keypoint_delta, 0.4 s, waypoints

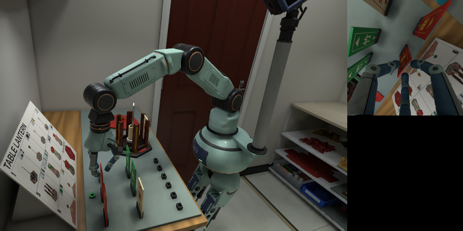R -184 486 592, 0 100 -1, -93 0 -38, 27, tips 0 -21 147, 19 11 147, -19 11 147. Base. Camera 626, 5 40 91, 99 -13 0

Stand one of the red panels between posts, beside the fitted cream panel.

R500499499489501496512501505t500506500i495497500m505497500 B500500500
